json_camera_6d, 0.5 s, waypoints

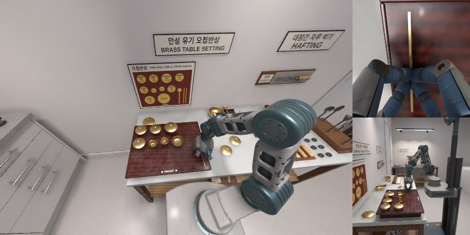R 160 216 756, 0 65 76, -77 -49 42, 2, tips 0 -11 152, 10 0 151, 0 10 152, -10 0 153. Base. Camera 781, 0 -69 -72
{"arm": {"position": [0.160, 0.216, 0.756], "rotation": [-0.644, 0.582, -0.497, -0.765, -0.491, 0.416], "gripper": 0.002, "thumb": [0.000, -0.011, 0.152], "index": [0.010, 0.000, 0.151], "middle": [0.000, 0.010, 0.152], "ring": [-0.010, 0.000, 0.153]}, "base": [0.000, 0.000, 0.000]}

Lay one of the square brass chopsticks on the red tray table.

{"arm": {"position": [0.160, 0.218, 0.758], "rotation": [-0.646, 0.581, -0.496, -0.764, -0.496, 0.413], "gripper": 0.036, "thumb": [0.000, -0.028, 0.157], "index": [0.028, 0.000, 0.158], "middle": [0.000, 0.029, 0.157], "ring": [-0.028, 0.000, 0.158]}, "base": [0.000, 0.000, 0.000]}
